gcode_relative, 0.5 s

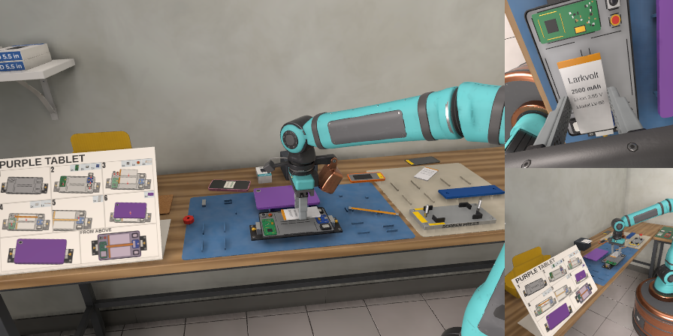R 436 275 72, 0 0 -100, 100 -7 0, 47. Base. Camera -385 520 614, 89 -13 -43, -16 -99 -5

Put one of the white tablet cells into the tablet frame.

G91 G1 X-10.2 Y8.2 Z-11.9 A-0.4 B-0.2 C-0.1 S43.2
